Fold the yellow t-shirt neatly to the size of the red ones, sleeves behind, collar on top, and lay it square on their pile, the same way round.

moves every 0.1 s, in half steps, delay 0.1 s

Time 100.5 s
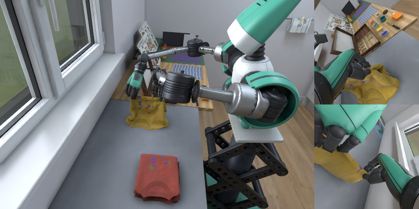C534 R473663512474597503489500401001t513537625i521552626m507553628r487547622l472549609e562604563 L512663507497600500489499401000t514463624i521448626m505448626r487452622l472451610e521585405

R504550534 L504550534
R504546531e507510503 L504546531
R504542527 L504540527e505544525
R503538525 L503538522e505552518
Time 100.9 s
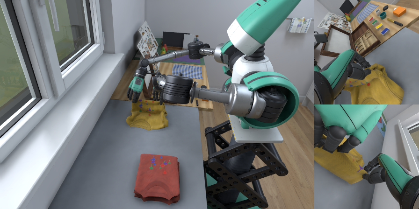C534 R474671518474597503489500401001t513537625i521552626m507553628r487547622l472549609e564607563 L513671513497600500489499401000t514463624i521448626m505448626r487452622l472451610e522592412

R504534519 L502534520e506554513
R503532518 L501530519e507548514
R501526516 L501526516e508538512
R501522512 L504522512e507528510
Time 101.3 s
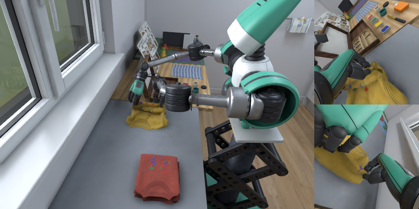C534 R474678522474597503489500401001t513537625i521552626m507553628r487547622l472549609e564610563 L513678517497600500489499401000t514463624i521448626m505448626r487452622l472451610e524602415

R502512506 L502514506e503518505
L501504502
hold
hold
